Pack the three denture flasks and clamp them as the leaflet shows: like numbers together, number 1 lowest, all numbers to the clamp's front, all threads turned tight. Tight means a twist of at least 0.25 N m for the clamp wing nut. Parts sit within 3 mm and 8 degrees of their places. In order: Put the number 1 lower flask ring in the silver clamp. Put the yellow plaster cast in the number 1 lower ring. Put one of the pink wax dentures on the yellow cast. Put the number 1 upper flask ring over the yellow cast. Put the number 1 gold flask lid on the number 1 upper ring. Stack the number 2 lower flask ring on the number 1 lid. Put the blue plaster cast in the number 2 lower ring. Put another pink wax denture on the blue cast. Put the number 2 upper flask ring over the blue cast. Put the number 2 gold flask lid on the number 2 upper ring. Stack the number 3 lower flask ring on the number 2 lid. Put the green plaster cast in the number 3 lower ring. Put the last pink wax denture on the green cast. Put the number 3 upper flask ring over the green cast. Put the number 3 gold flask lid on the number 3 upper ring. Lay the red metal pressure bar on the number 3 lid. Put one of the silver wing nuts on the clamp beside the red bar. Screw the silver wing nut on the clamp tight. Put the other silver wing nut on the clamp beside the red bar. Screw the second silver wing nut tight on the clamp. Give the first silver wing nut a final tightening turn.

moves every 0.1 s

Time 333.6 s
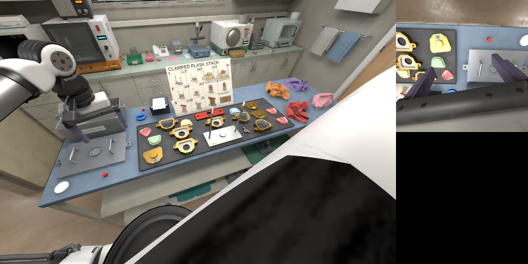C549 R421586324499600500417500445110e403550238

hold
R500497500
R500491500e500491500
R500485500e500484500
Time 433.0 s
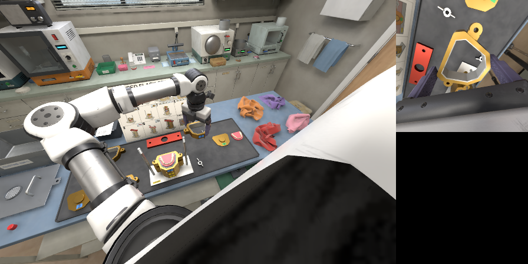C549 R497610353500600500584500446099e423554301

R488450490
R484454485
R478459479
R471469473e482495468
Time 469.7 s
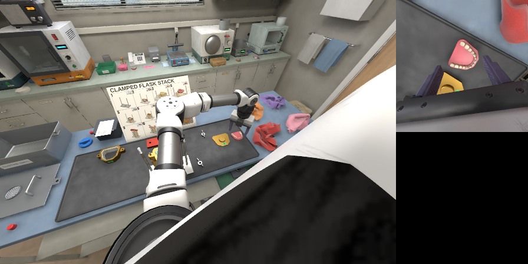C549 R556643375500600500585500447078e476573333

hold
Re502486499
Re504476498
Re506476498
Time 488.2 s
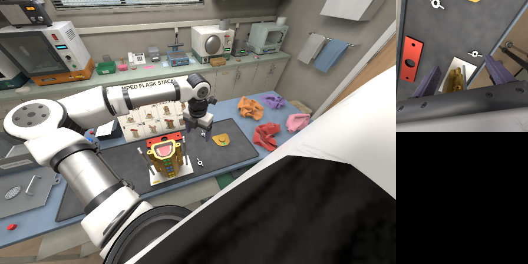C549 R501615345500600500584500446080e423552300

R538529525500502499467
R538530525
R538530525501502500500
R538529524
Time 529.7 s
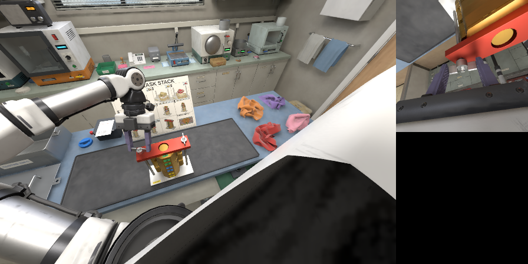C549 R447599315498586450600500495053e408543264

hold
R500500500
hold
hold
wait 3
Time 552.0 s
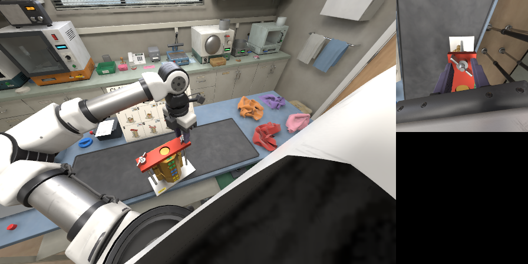C549 R484598329501600497575497433034e409557281

R489470492500499500500e498483484
R477469483500497500500e494475463
R467479476500495500500e488485451
R461493471500494500500e486499445
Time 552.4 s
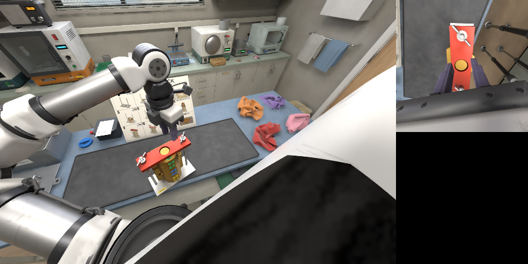C549 R473588321501600498578497437034e406550268

R458504470499494500500e488500437
R457510470499494500500e492505437
R463515472499495500500e498503442
R469522477500497501500e501505450
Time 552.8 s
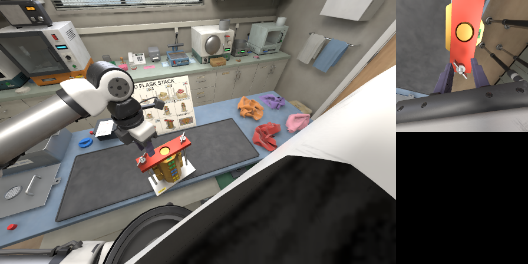C549 R456593308502600497583497444034e403552241

R480524486e500509469
R492522494
R499514499
hold
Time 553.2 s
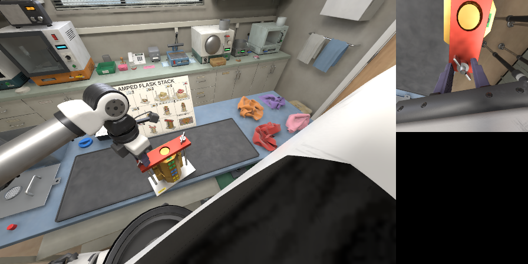C549 R452601305501600497583497444034e402555232

hold
R500500500
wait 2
R500500499500500499475
R500500498
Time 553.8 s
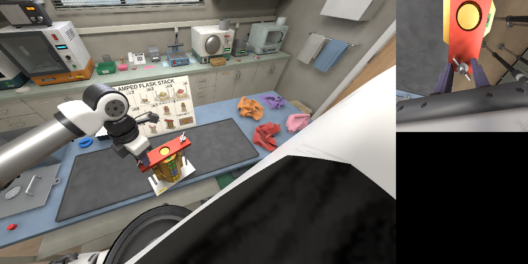C549 R452601305502600497583497444034e402556232

hold
hold
hold
hold
hold
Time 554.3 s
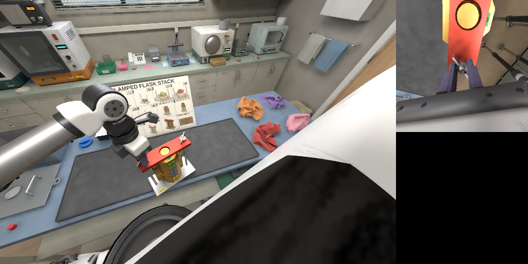C549 R452601305502600497583497444020e402556232

R500500500500516500500
R500500500500538499500e498504503
R500500500501552498500e501497499
R500500500501554498500e500501501
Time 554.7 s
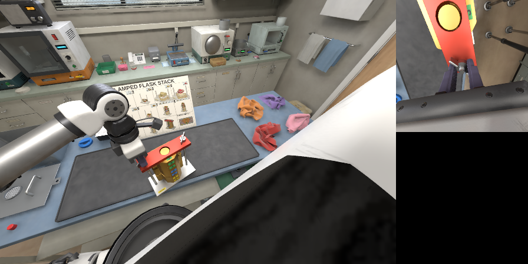C549 R452601305501600497549496413021e402556232

R500500500500491500500e500501501
hold
hold
hold
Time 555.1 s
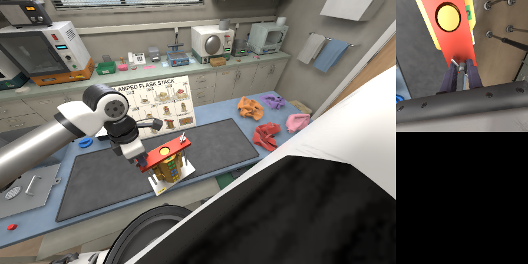C549 R452601305501600497556497417020e402557232

hold
R500500499499500500514
hold
hold
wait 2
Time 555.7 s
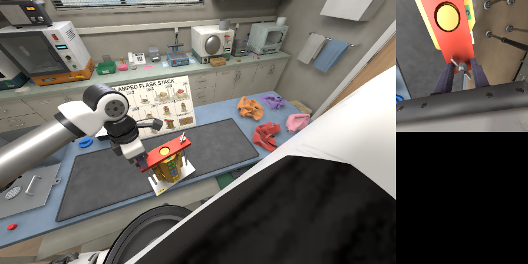C549 R452601305501600496556496417034e402557232

hold
R500499500
R500493500
R500486500
R500482500
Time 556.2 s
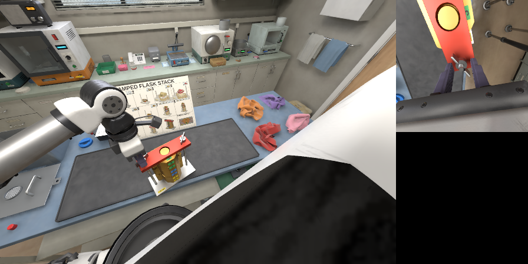C549 R452598305501600496556496417034e402555233

R499481498501500499500
R491485488503501495500e506499471
R484492478504502490466e508511451
R483499475506503486500
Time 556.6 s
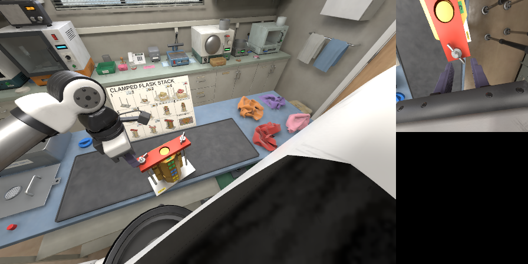C549 R448592300509600500554495416034e404556221

R486505478507504485500
R489513483508504484500
R493518488508503484500
R497521492508503485500
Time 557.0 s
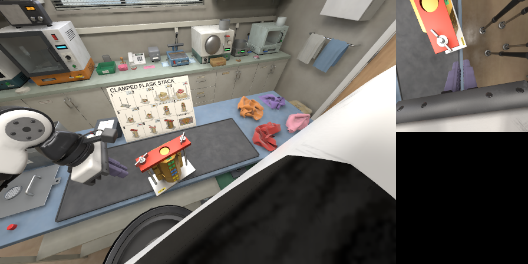C549 R443596292530595509549493413008e408579205

R499522495508504485500
R501523498508504485500
R502524499509503485500
R503524500509502485500
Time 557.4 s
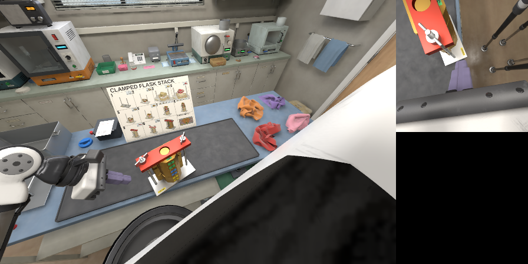C549 R443607290554582520542494409000e414601199

R504525501509503485500
R504527502509503485500
R504530502509502486500
R509536505507501490500e528539498
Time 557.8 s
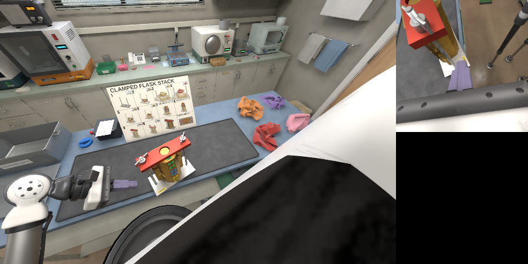C549 R445619291572564527537498407000e426623197

R515539509505501493500e525532501
R520532512e517523505
R522523514
R520515513
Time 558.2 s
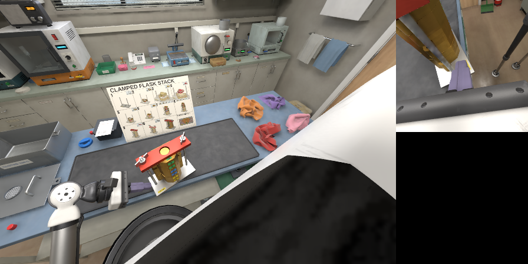C549 R453633296576557529536500407000e434634199

R515510510
R508505505
hold
hold
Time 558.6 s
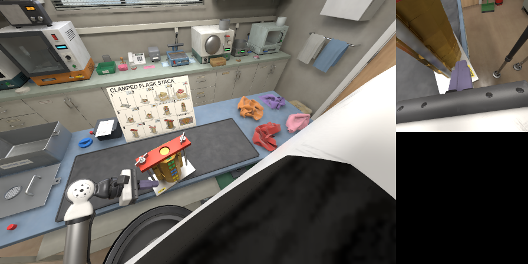C549 R458636299576558529536500407000e434635200

hold
R499500501
R498500503
R498500505
R498500505
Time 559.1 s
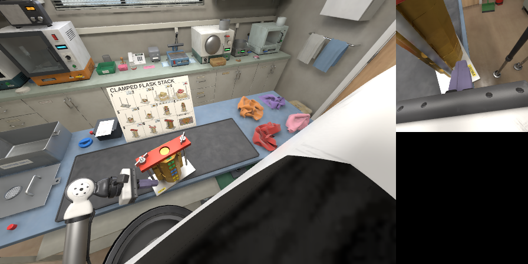C549 R457636300576558529536500407000e433635201

R498500505
R497500505
R497500505
R497500506
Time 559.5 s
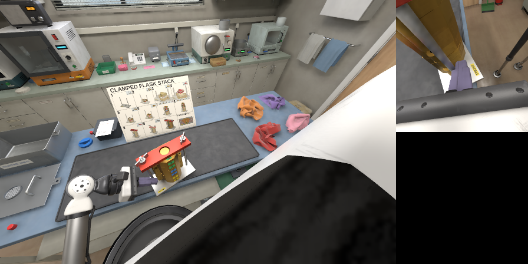C549 R456636302576558529536499407000e432635203

R496500508
R497500509
R499500508
hold
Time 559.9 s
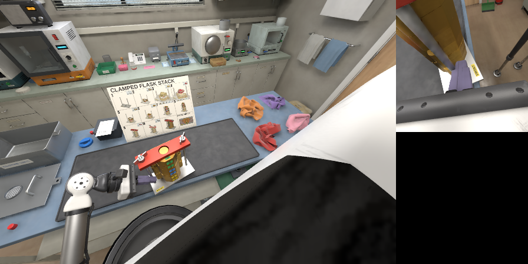C549 R455636303576558528536498407000e430634205

hold
R502500506
R500500507
R498500508
R497500509
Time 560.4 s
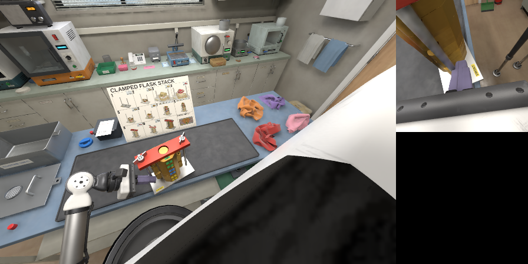C549 R454636304576558527535498406000e429634206

R495500511
R494500512
R493500513
R500501501500500500500
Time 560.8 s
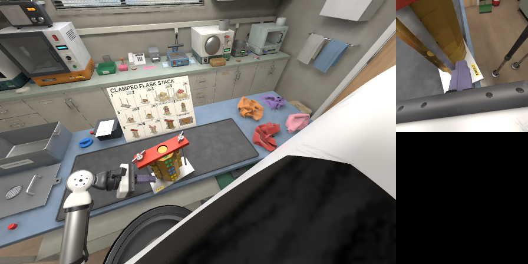C548 R453636304578558526534497406000e428634207

hold
hold
hold
hold
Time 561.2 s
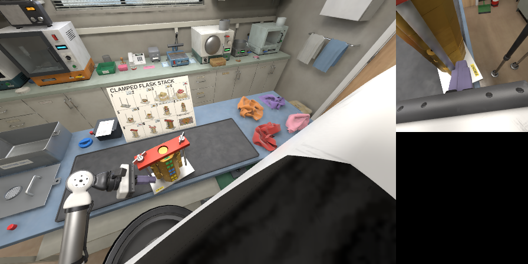C549 R454636303578558525533496406000e428634206

hold
R499500499
R500501496
R500506496
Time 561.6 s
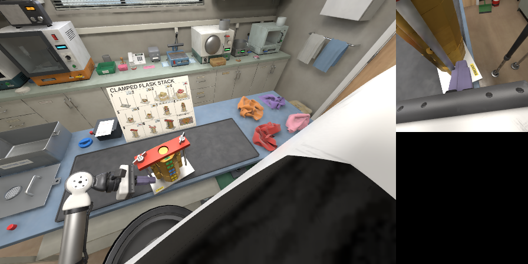C549 R454637302578558526534497406000e429634205

R500511498
R500513500
R500512501
R499507501
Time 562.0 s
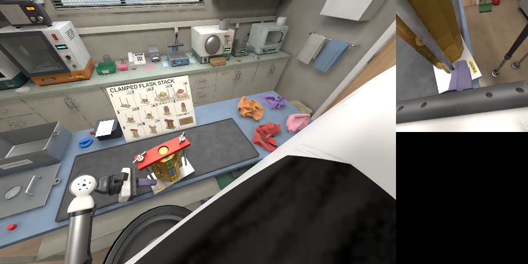C549 R454641302578557526534497406000e432635204

R500503500
hold
hold
R499499500
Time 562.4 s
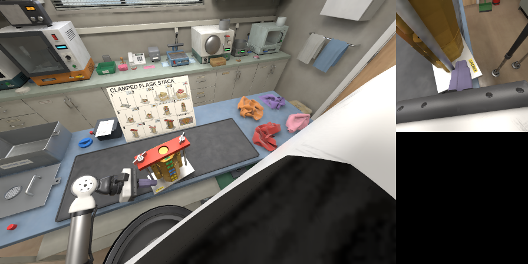C549 R454642302578558526534497406000e432636204

R498499502
R497499503
R496499504
R495498505
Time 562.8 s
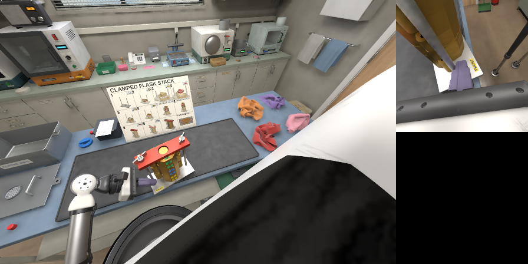C549 R453642303578558525533496406000e431635205

R494498507
R492498509
R491497511
R490497512
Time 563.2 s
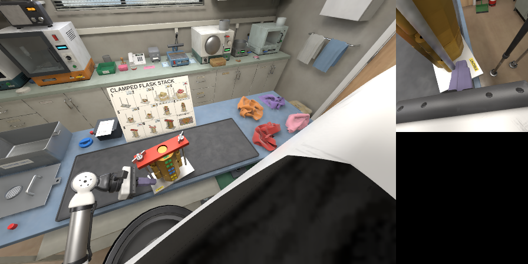C548 R453642303579557522531495405000e429635207

R500501501500500500500
hold
hold
hold
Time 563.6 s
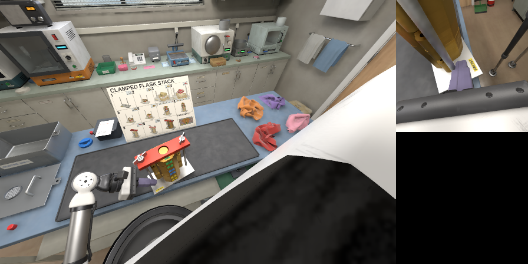C549 R453643303579557521530494405000e429634206

hold
hold
R498498495
R496495488
R487489483e500489486
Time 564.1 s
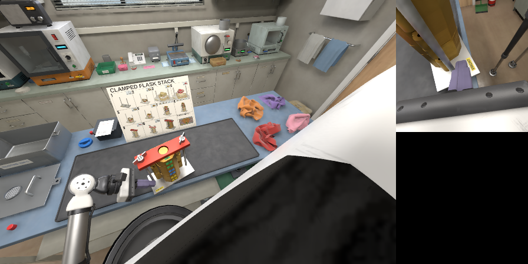C549 R453642300579557522531495405000e430634204

R477482481e489474483
R470476481499500503500e483466484
R469472482497500507540e481460486
R473471485495500511540e480456491
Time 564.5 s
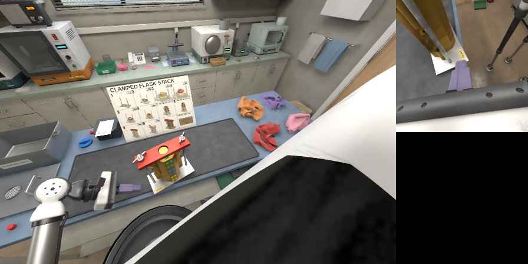C549 R441631292576562522531495405000e424620197

R477472489494500514540e480455494
R480473493494500516540e480446495
R482473495494500516540e483443496
R483471495494500516532e487448500
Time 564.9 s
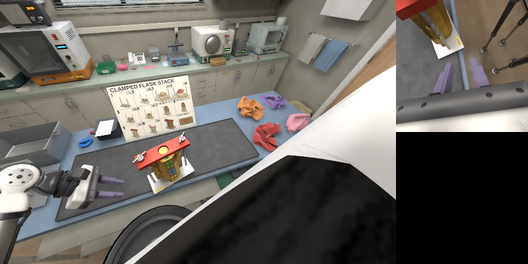C549 R431619288559579515533494406042e416597195

R483471496494500515500
R485474496495500512500e494458502
R488479497496500509500
R493488498
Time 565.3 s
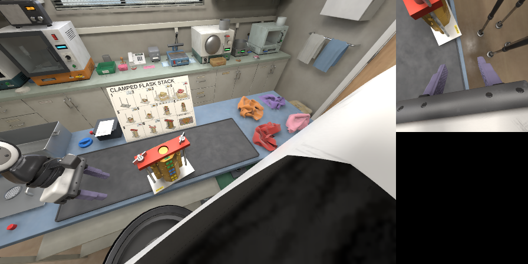C549 R425607287543590509534493406060e413579196

hold
R500501500500500500500e502488498
Re502489497
hold
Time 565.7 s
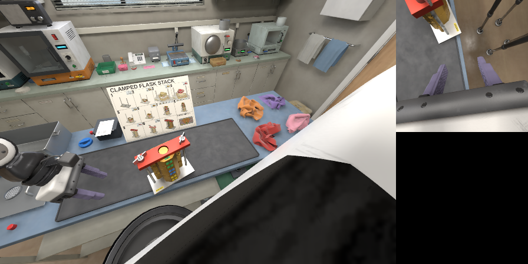C549 R424607286542590508534493406060e413576195

R500500500
hold
hold
hold
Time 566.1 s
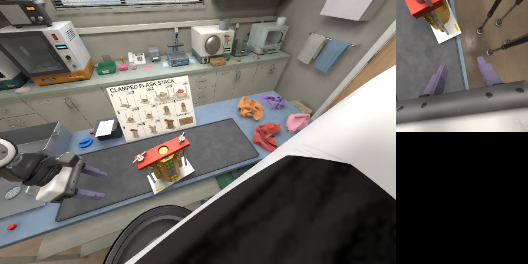C549 R424607286542590508534493406060e413576195

hold
hold
hold
hold
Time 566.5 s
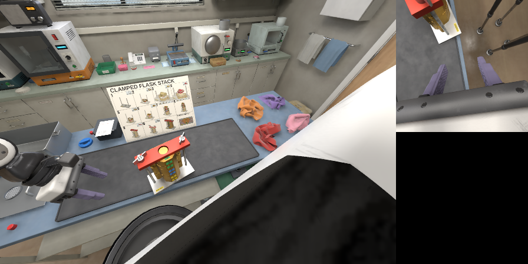C549 R424607286542590508534493406060e413576195

done
